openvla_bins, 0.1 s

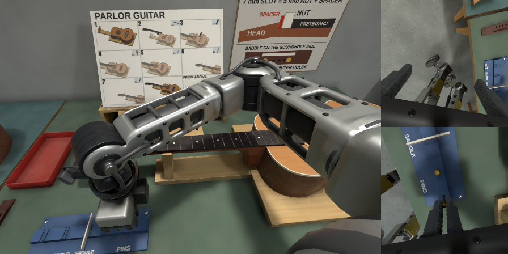R -121 187 387, 0 75 66, -9 -65 75, 8. L -399 219 125, 1 75 66, 34 -62 71, 110. Base. Head -30 41. Camera 1280, 0 -75 -66

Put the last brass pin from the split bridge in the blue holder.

128 130 129 128 128 128 1 128 128 128 128 128 128 255 128 128 128 128 128
